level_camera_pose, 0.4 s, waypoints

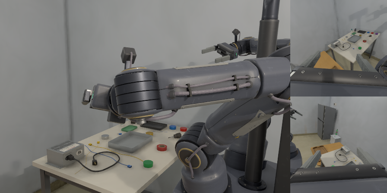R 321 47 1264, -93 24 -28, -35 -32 88, 110. L -82 144 600, -32 30 90, 94 24 25, 110. Base. Camera 612, 0 20 98, 100 -1 0
R580512566407524472465468588110 L480536400468530590594524525110 B500500500

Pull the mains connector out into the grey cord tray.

R580512565 B519487509
